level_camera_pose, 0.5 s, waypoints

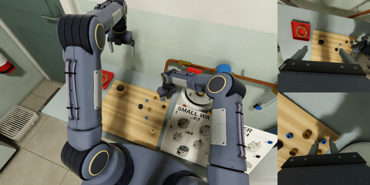R 173 783 485, 0 100 0, 94 0 33, 36. L -90 499 607, 0 100 0, 96 0 -27, 110. Base. Head 20 56. Camera 811, 0 83 56, 100 0 0
R543696371500600500594500533036 L477625402500600500596500473110 B500500500 E500500

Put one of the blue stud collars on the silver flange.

R543697371500600500594500533007 E499500
